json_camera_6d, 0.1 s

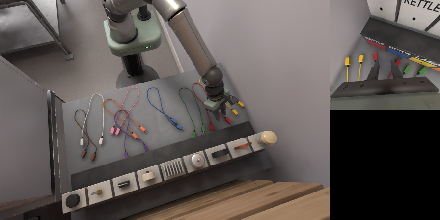R 256 24 770, 36 66 65, -72 65 -26, 32. Camera 804, 0 -37 -93
{"arm": {"position": [0.256, 0.024, 0.770], "rotation": [0.593, 0.378, -0.711, -0.719, 0.645, -0.257], "gripper": 0.032}}

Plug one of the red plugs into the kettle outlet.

{"arm": {"position": [0.290, 0.016, 0.782], "rotation": [0.608, 0.352, -0.711, -0.695, 0.669, -0.263], "gripper": 0.032}}
